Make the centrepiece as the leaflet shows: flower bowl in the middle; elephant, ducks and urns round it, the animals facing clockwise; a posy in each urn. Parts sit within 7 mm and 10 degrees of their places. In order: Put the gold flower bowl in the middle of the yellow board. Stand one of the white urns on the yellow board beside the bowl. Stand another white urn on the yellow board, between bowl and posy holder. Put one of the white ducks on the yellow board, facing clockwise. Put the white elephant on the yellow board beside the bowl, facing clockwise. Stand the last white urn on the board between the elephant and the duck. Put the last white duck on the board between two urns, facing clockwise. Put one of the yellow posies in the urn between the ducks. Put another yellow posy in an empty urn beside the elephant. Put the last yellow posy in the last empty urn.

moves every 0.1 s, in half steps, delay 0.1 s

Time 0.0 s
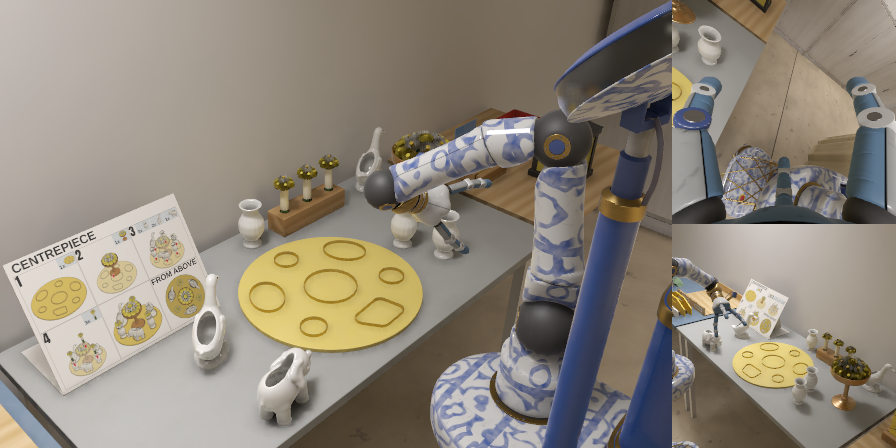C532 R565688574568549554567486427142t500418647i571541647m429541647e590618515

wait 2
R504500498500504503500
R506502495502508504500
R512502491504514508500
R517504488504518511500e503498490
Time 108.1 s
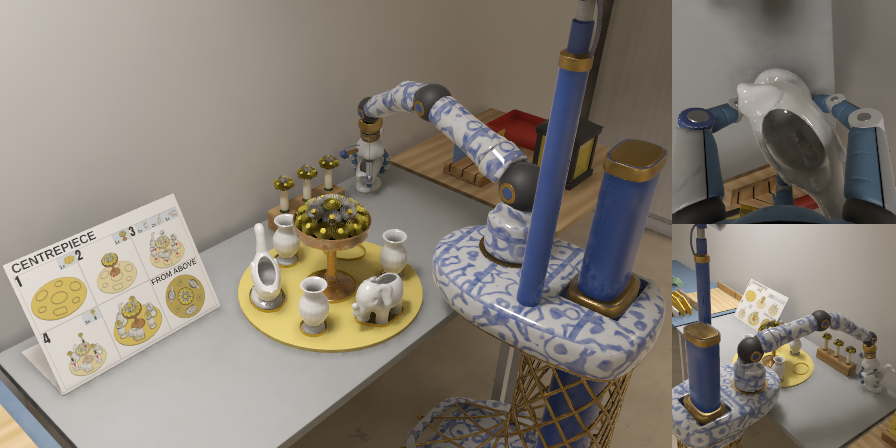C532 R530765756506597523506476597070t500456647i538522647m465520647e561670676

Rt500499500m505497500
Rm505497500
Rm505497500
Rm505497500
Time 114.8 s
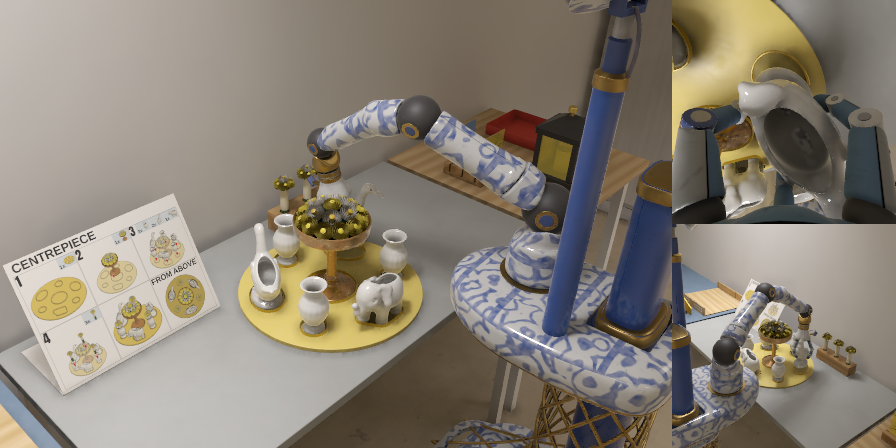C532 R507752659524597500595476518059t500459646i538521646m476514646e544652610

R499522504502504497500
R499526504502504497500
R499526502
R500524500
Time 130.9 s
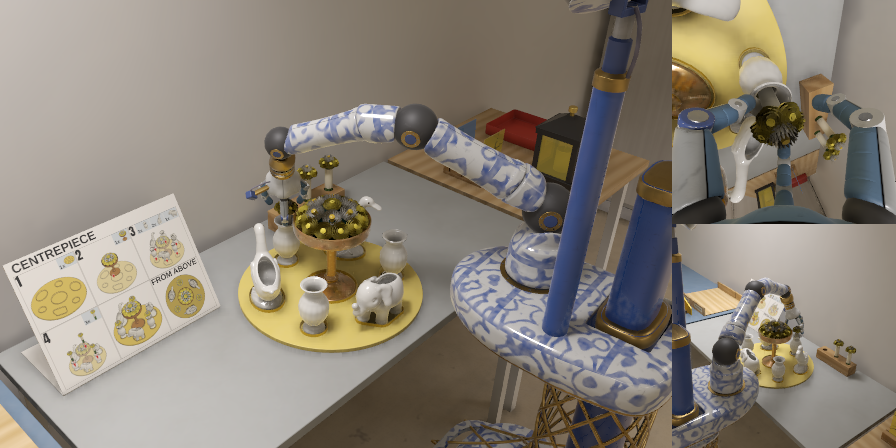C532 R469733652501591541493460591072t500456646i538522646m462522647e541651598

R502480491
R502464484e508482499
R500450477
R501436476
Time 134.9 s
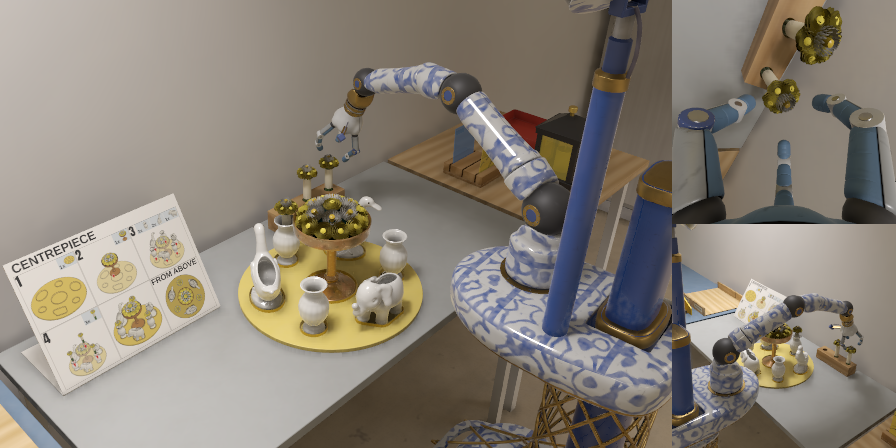C532 R501730725469591528433458561072t500456646i538522646m462522647e571656647

R485546514
R488540513
R490532510
R492522507
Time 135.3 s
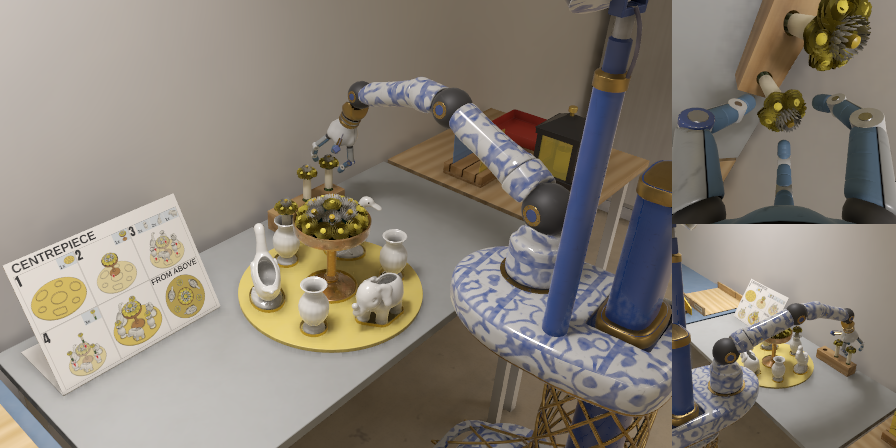C532 R498739728469591528433459561072t500456646i538522646m462522647e568665649

R495512504
R498506503
hold
hold
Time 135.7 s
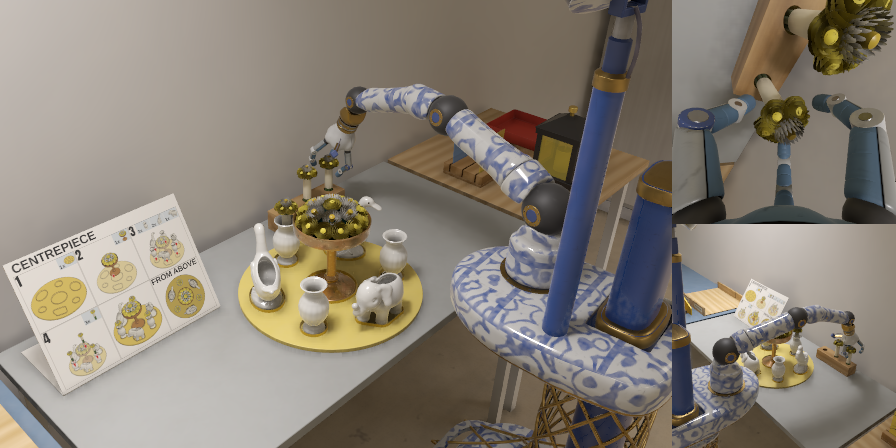C532 R497742729469591528433458561072t500456646i538522646m462522647e567667650

R500500500t500503500i498499500m503499500
Rt500508500i493496500m507496500
Rt500512500i490494500m510494500
Rt500512500i490494500m510494500
Rt500505500i496498500m504498500
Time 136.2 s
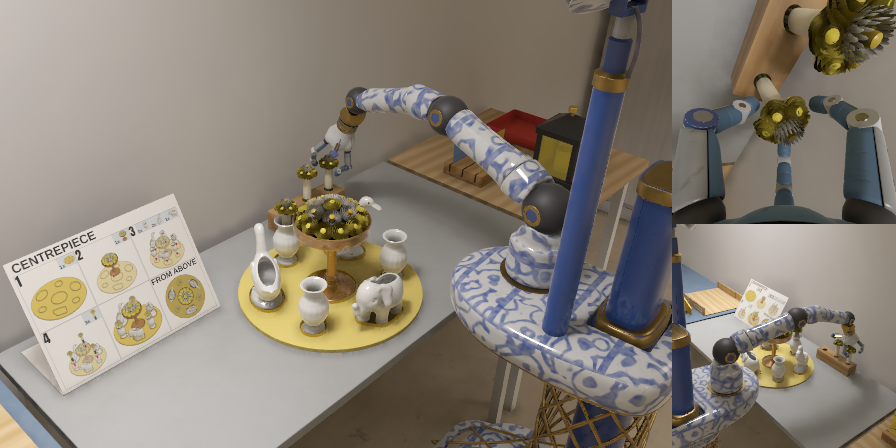C532 R497742729469591528433458561052t500467646i530517647m470517647e567667650

Ri497499499m503498499
Rt500500499i498499499
R500494500t500502499i497498499m503498499
R500488500i498499500
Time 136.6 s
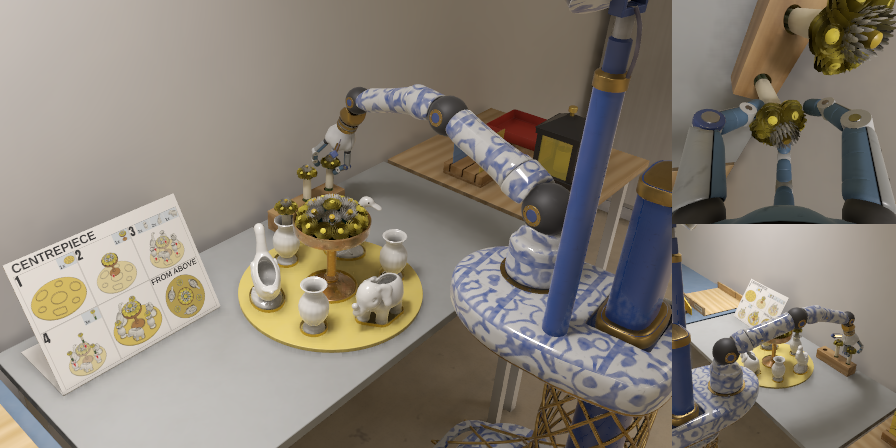C532 R497742729469591528433458561049t500467646i529516646m472516646e567667650

R500476500t500502500
R500464500
R501450498
R501442498
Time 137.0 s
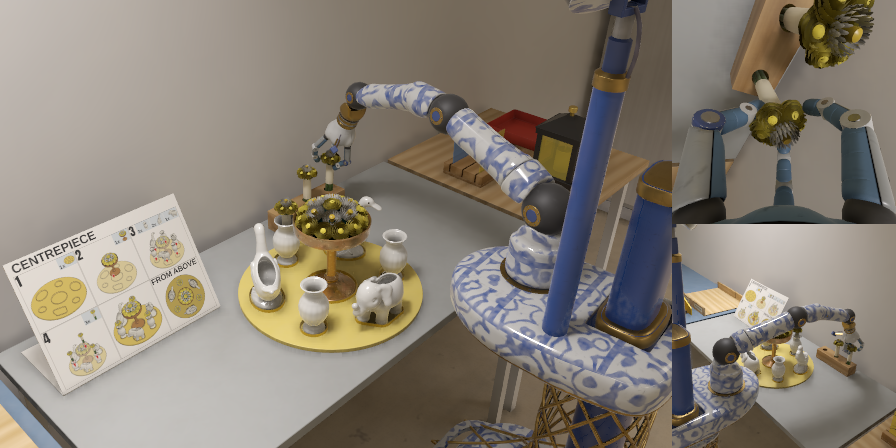C532 R497736729469591528433458561049t500468646i529516647m472516646e568664649

R501446498
R500456500
R500468500
R500478500
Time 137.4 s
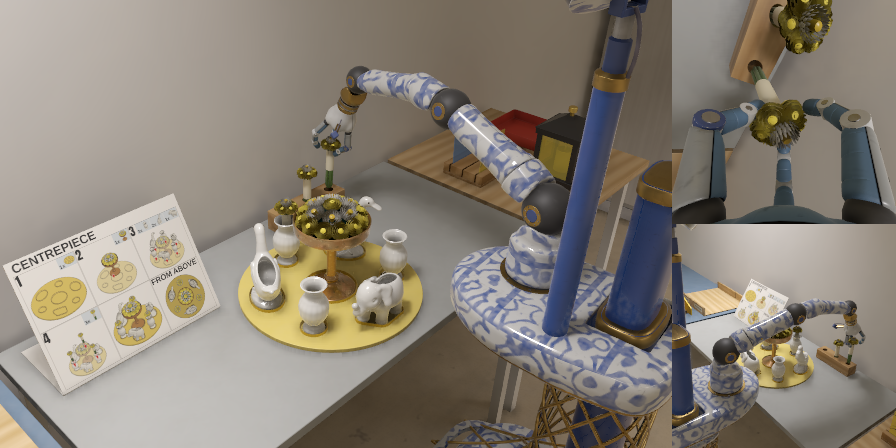C532 R497726729469591528433458561049t500468646i529516647m472516646e568662648

hold
R500496500
hold
hold
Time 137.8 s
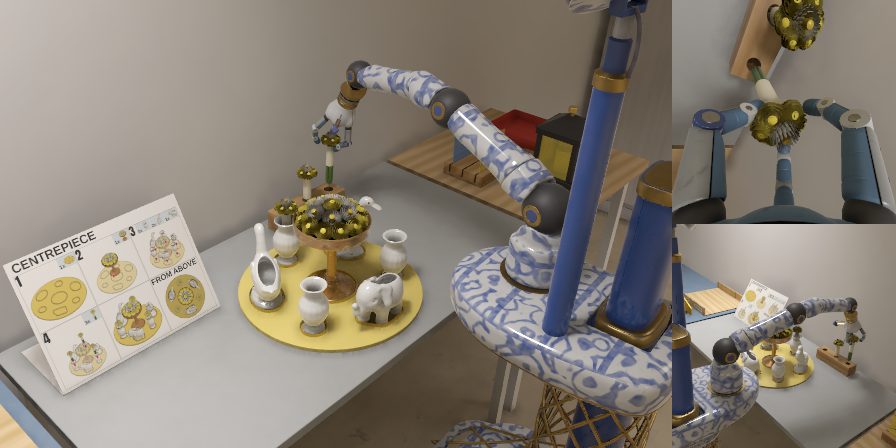C532 R497723729469591528433458561049t500468646i529516647m472516646e568662648

R501490498500498500500
R502480494500496500500
R504462481500492500500
R509448464500488500500
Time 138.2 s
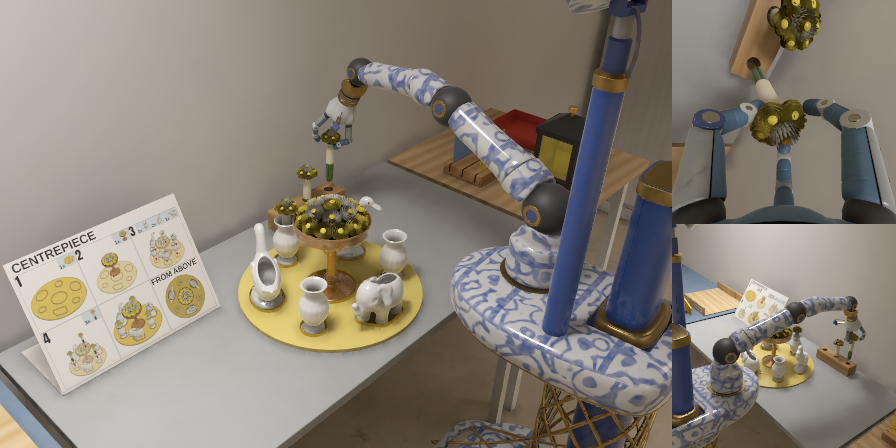C532 R497719727468591527431458559049t500468646i529516647m472516646e569658647

R517438445500482500500
R520432430500476500500
R523432420501472498500
R525436416500468497500
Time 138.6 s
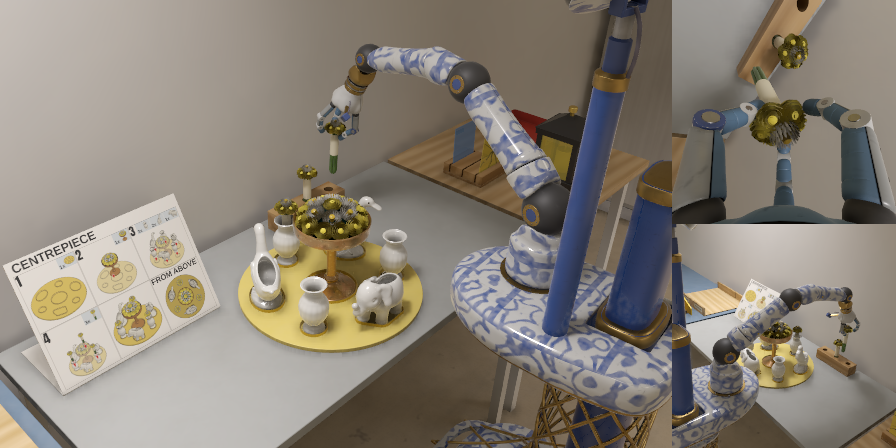C532 R501706713464590522422457546049t500468646i529516647m472516646e578639639

R527440415498466499500
R529444414498464499500
R531450416498462499500
R531454416498462499500
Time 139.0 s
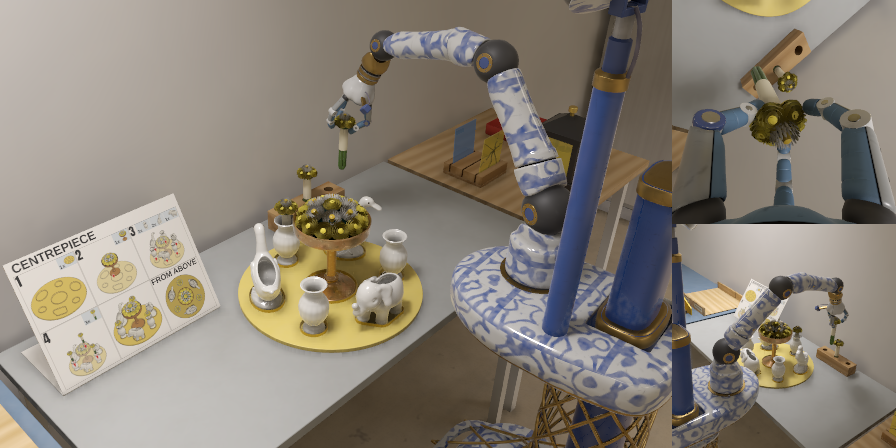C532 R507694694460591513413458525049t500468646i529516647m472516646e589625629

R534460418498462499500
R537466418500460497500e549466462
R540474417500460497500
R545482417498462499500
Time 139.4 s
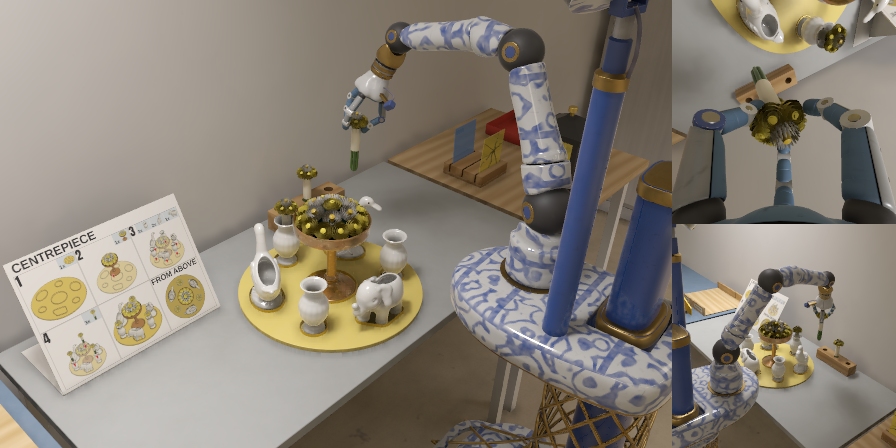C532 R515686676458591502409458499049t500468646i529516647m472516646e600617620

R548492413498462499500
R549502412500462500500
R549512412500462500500
R550520410498464499500
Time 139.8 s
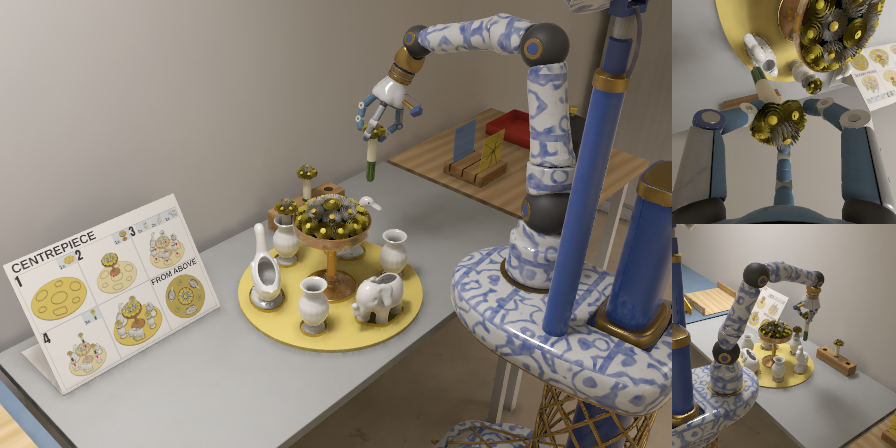C532 R526686657459591491413458474049t500468646i529516647m472516646e607610606

R549528412498466499500
R548534413498468499500
R543540423498474499500
R535544436498480499500
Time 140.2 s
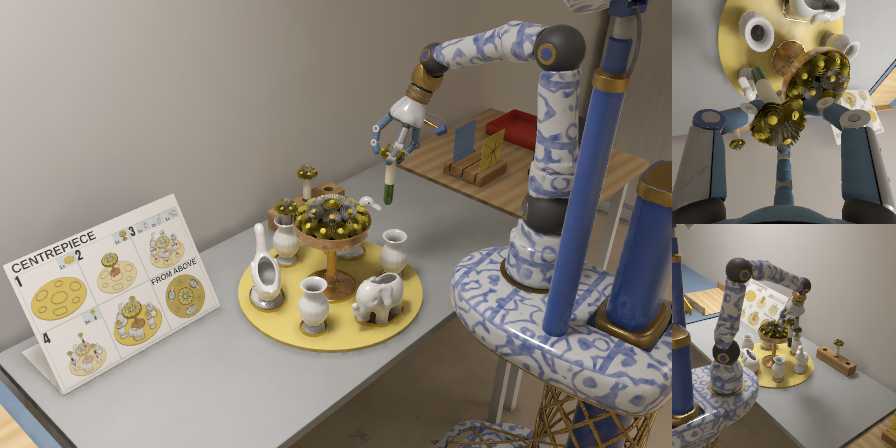C532 R536694638462591482420458456049t500468646i529516647m472516646e609608591

R524540458498486499500
R515532476498490499500
R508522489
R502516494500496500500
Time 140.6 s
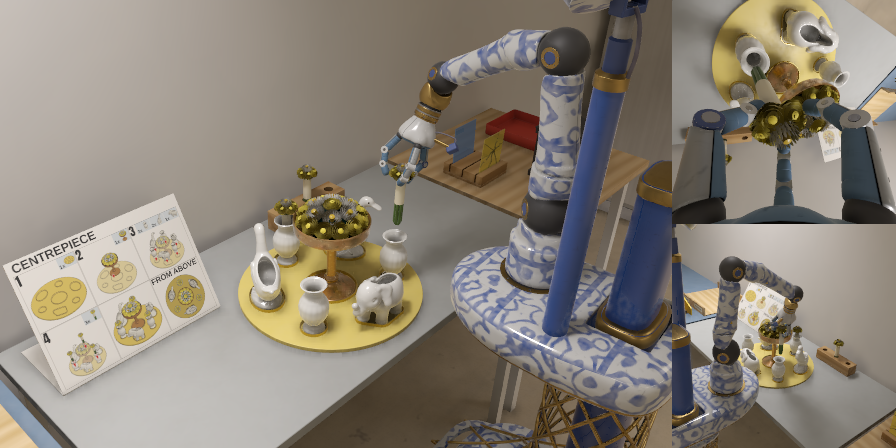C532 R540701632464591479424458450049t500468646i529516647m472516646e609607589

R500508497
hold
hold
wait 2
R496508502498500499500
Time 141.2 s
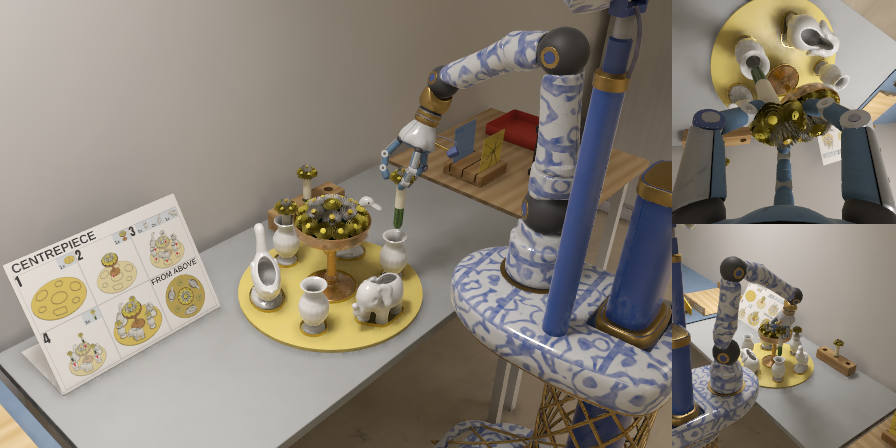C532 R540702631464591479425458449049t500468646i529516647m472516646e609607589

R490516503497500498500
R490526503497500498500
R495534504496500499500
R499548502
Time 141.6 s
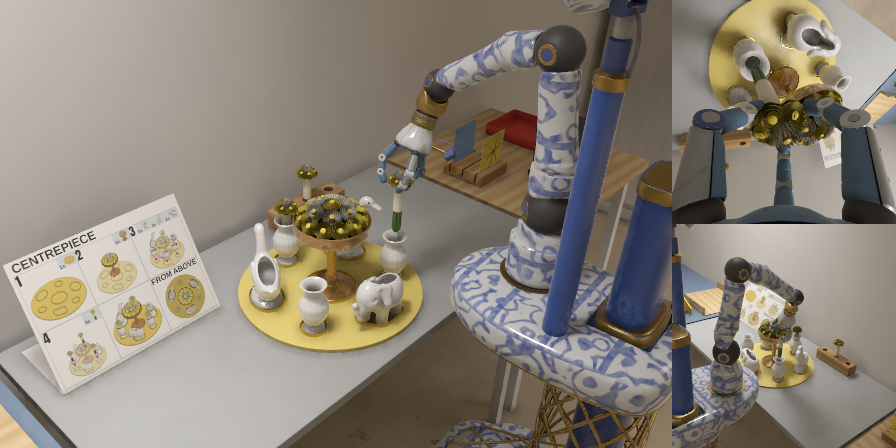C532 R538707632465591476424458450049t500468646i529516647m472516646e608608597

R499560502
R500564500
R500562500
R502558501
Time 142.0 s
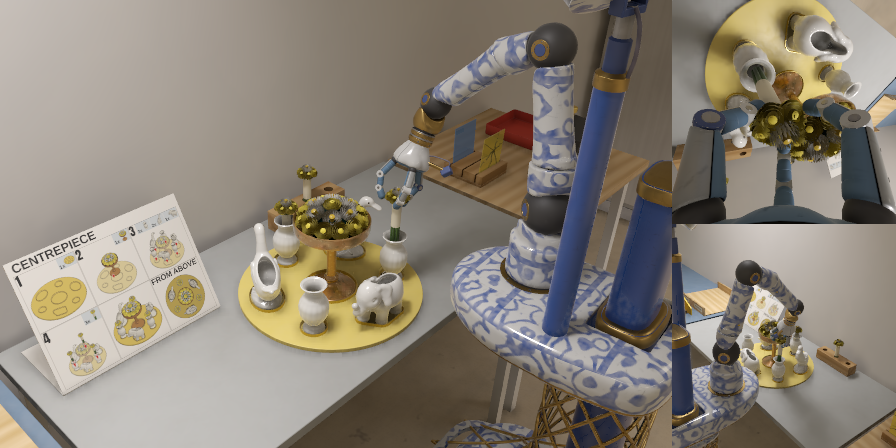C532 R538719632465590475424457450049t500468646i529516647m472516646e606611607

R500554500
R500542500
R500530500
R500520500
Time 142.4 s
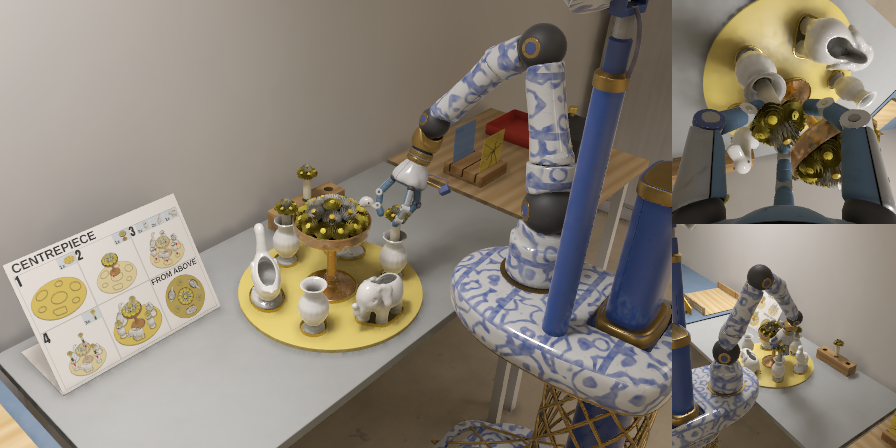C532 R538730632465590475424457450049t500468646i529516647m472516646e605614616

R500514500
R500508500
R502504501t500501500m502500500
R502502501i499500500m501500500
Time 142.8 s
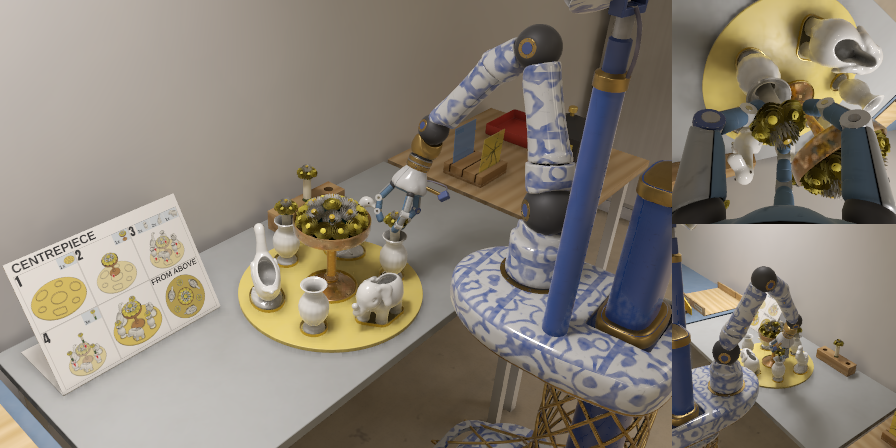C532 R538733632465591475424458450049t500468646i529516647m472516646e604615618

Rt500499500i501500500m499500500
Rt500498500i501501500m499500500
Rt500497500i502501500m498501500
Rt500497500i503502500m498502500
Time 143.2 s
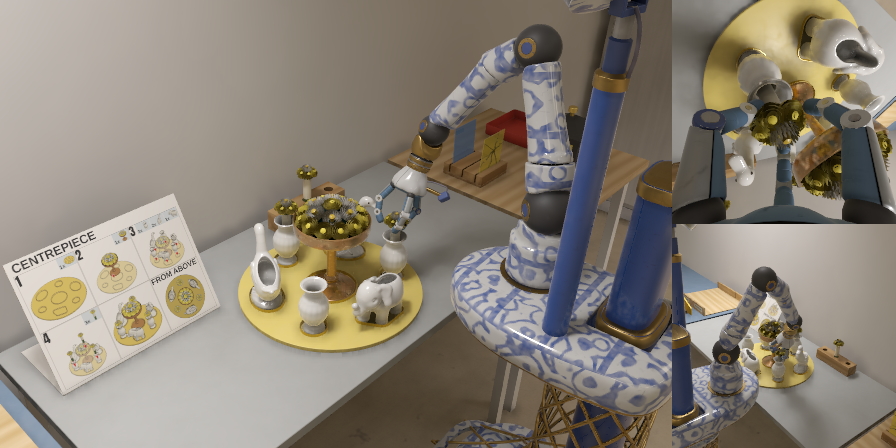C532 R538733632465591476424458450051t500467647i530517647m471516647e604615618

Rt500494500i505503500m495503500
Rt500491500i508505500m492505500
Rt500492500
Rm495503500
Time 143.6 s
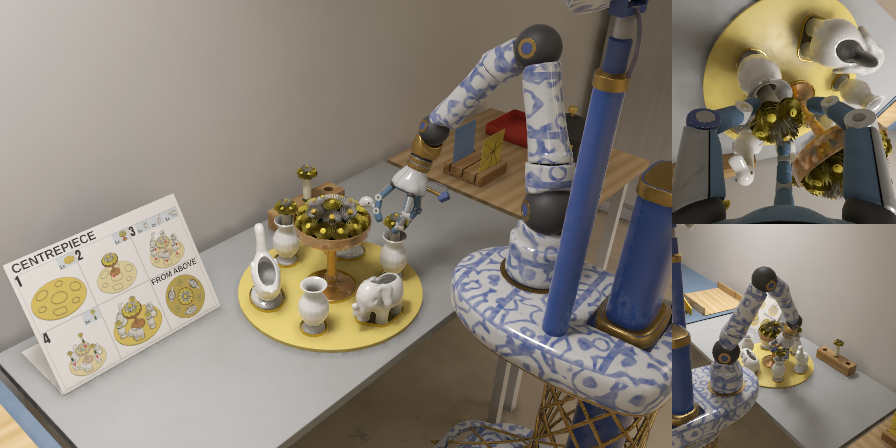C532 R538733632465591476424458450065t500459647i535520647m465520647e604615618

hold
hold
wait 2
R503490502
R508478503
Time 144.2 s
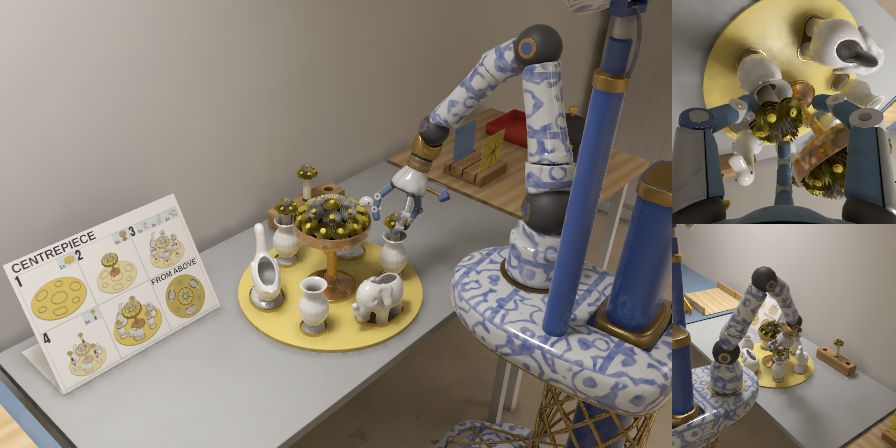C532 R538733632465591476424458450072t500456647i538522647m462522647e605614617

R514462508
R520448513
R524436515
R522430514
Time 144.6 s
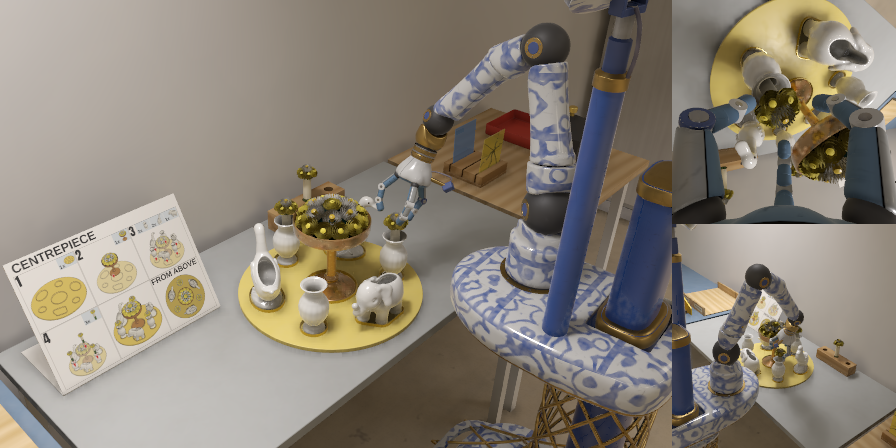C532 R542724634465591476424458450072t500456647i538522647m462522647e608611607

R516434515500502500500
R508444516500506500500
R496452522500510500500
R482458531500514500500
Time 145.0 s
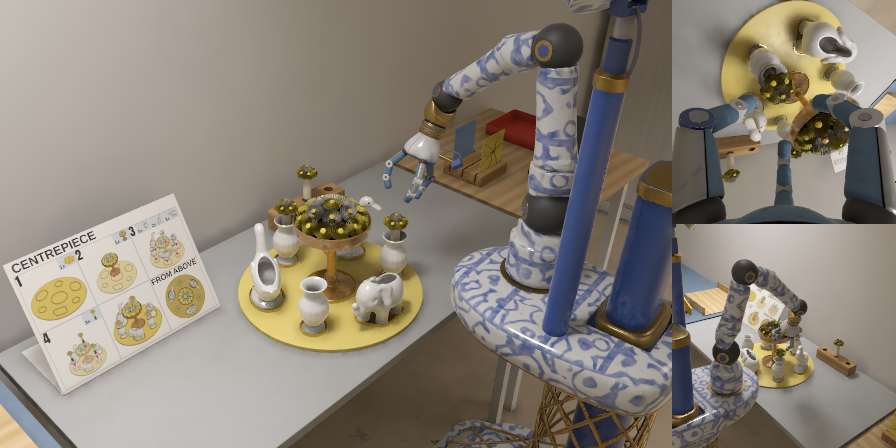C532 R544710638464591477423458453072t500456647i538522647m462522647e609608598

R461466548498520499500
R445474563498528499500
R432482574499538502500
R424488578500544503500
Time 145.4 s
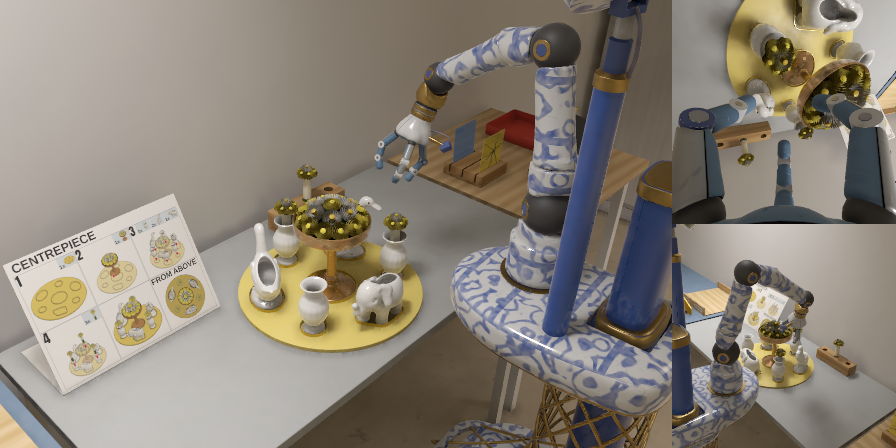C532 R535703649462591483415459467072t500456647i538522647m462522647e607611607

R424494581502548501500
R427502583502552501500
R432508587502554501500
R437514590502556501500
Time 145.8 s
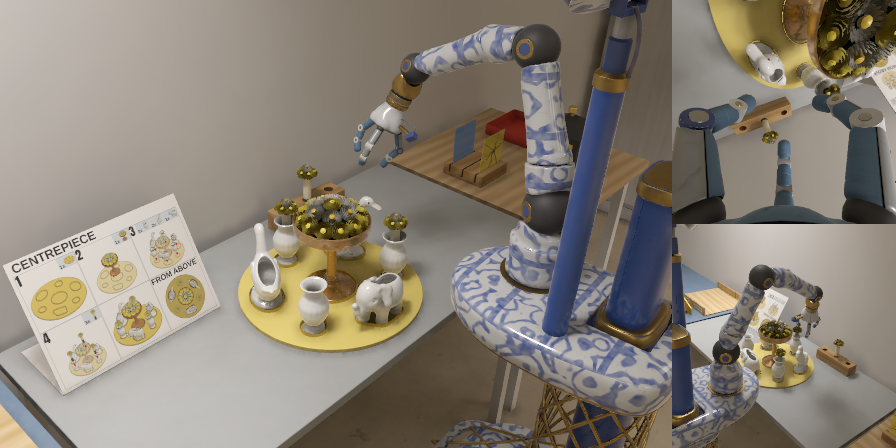C532 R519703667459591498409459500072t500456647i538522647m462522647e599616619

R437522593502556501500
R435528593502556501500
R427532590503554502500
R422536584503550502500
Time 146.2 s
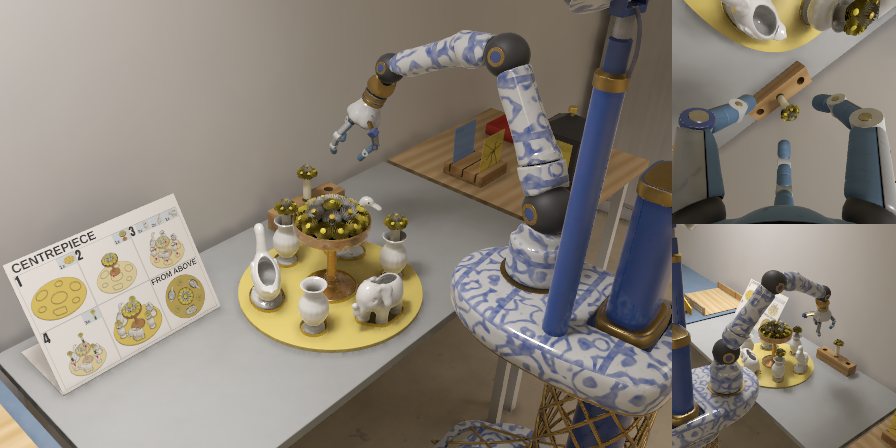C532 R505708688462591514416459536072t500456647i538522647m462522647e584626628

R425542573502544501500
R433544562503534500500
R450540543504522501500
R468534526503514502500
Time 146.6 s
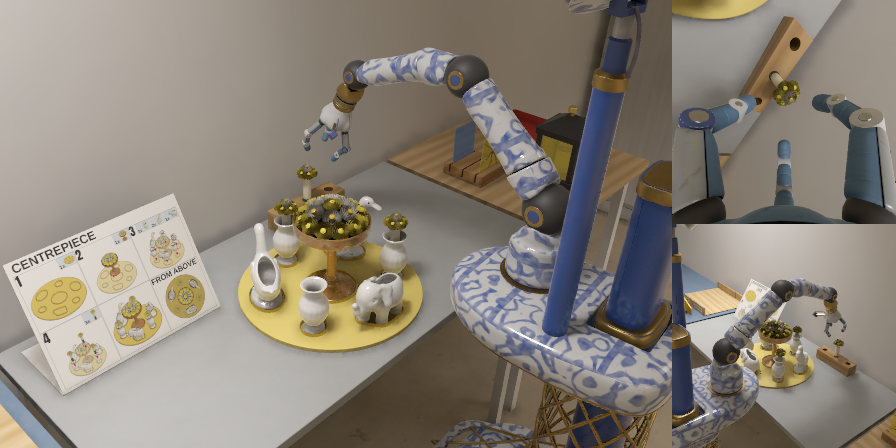C532 R490717703468591525429459558072t500456647i538522647m462522647e567642633

R485524514502508501500
R494518508502504501500
R498510503502502501500
hold
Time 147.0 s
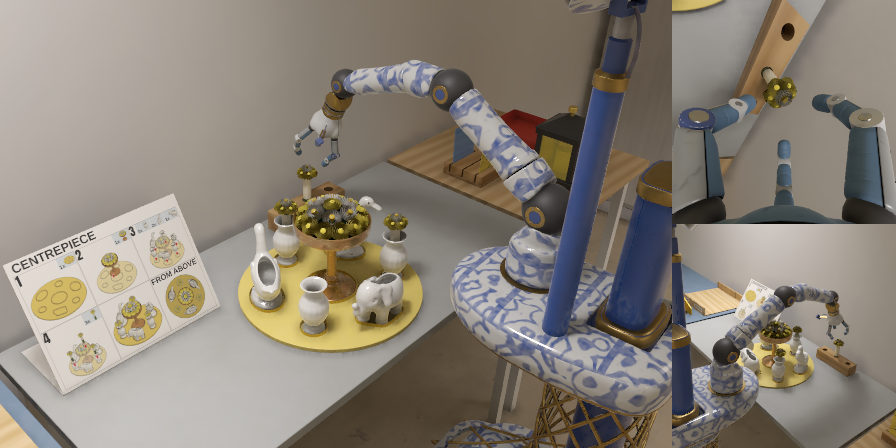C532 R487722706469591528433458561072t500456647i538522647m462522647e565645634

hold
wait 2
R498506503
R497516508
R493532512
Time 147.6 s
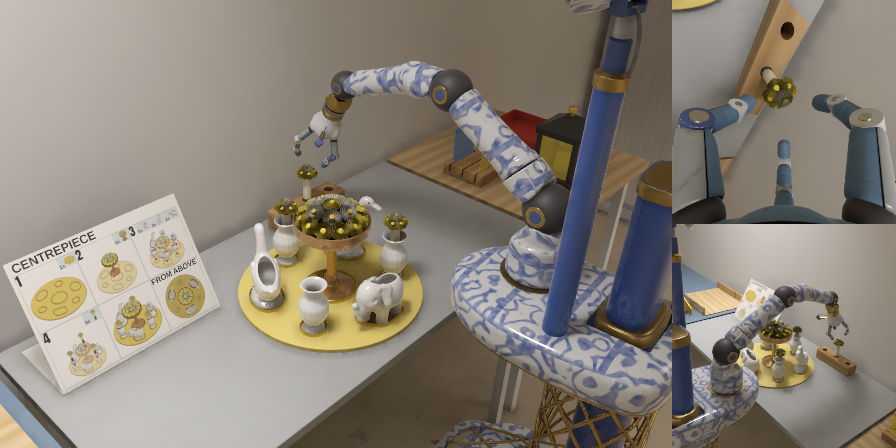C532 R487723706469591528433458561072t500456647i538522647m462522647e564647635

R492544517
R488550519
R484552518
R484546515
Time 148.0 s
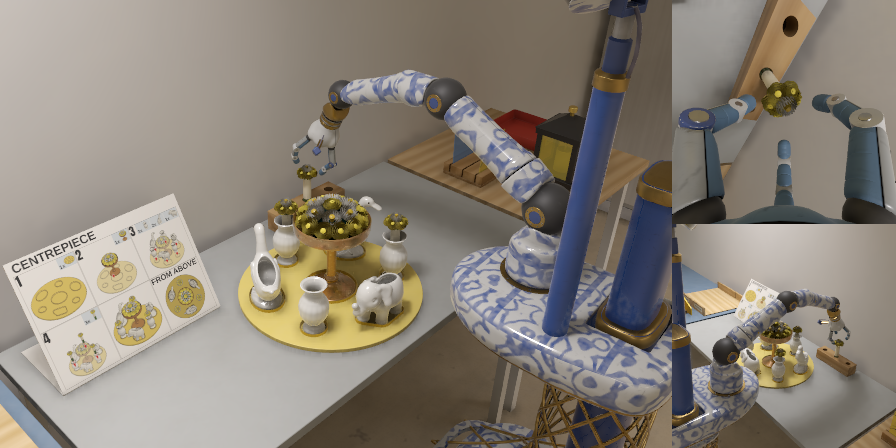C532 R485732710469591528433458561072t500456647i538522647m462522647e561656638

R486540512
R491530508
R495522506
R496512505
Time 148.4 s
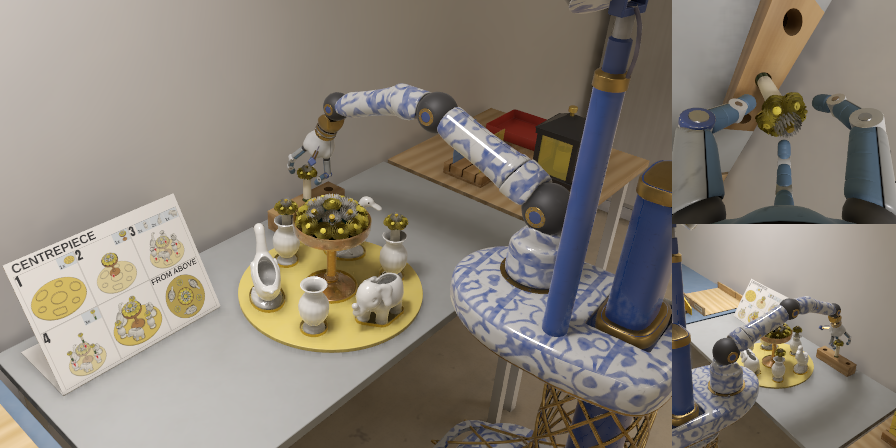C532 R482740712469591528433458561072t500456647i538522647m462522647e559663640

R498508503
hold
hold
Rt500503500i498499500m502498500
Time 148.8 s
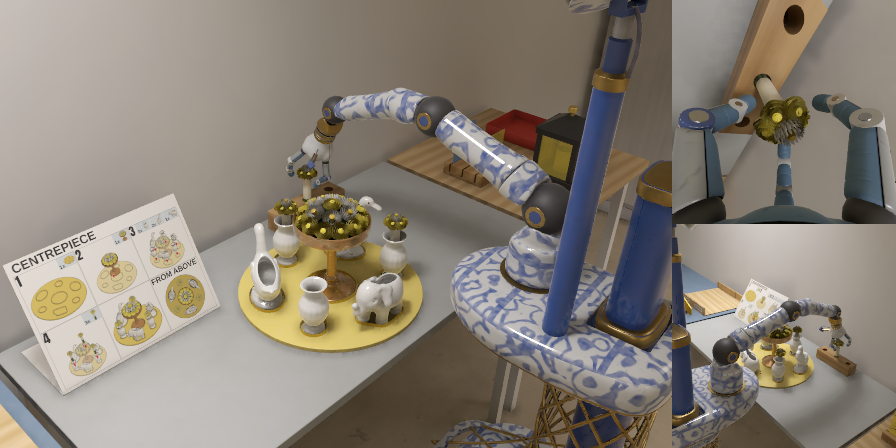C532 R482742713469591528433458561072t500456647i538522647m462522647e558664641

Rt500508500i493496500m507496500
Rt500512500i490494500m510494500
Rt500512500i489494500m511494500
Rt500504500i496498500m504498500
Rt500502499i497498499m503498499
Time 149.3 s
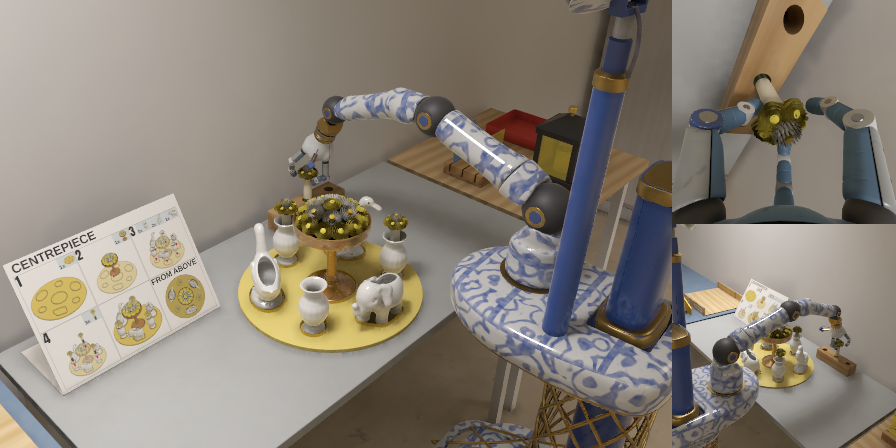C532 R482742713469591528433458561050t500468647i529517647m471516647e558664641

hold
R500494500t500502499i497498499m503498499
R500488500t500502500
R500476500
